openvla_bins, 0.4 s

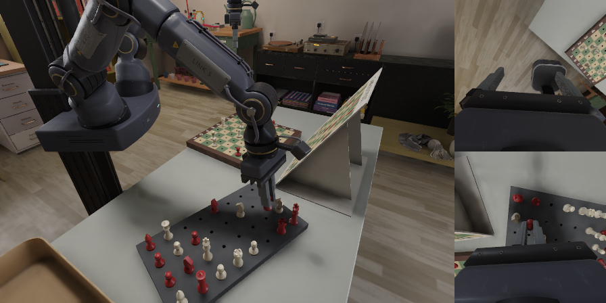R 94 107 546, 17 88 45, -61 45 -66, 12. L 36 -497 1090, 2 84 55, -2 55 -84, 110. Base. Camera 468, -2 -84 -55

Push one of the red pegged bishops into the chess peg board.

141 77 164 128 128 128 0 128 128 128 128 128 128 255 128 128 128
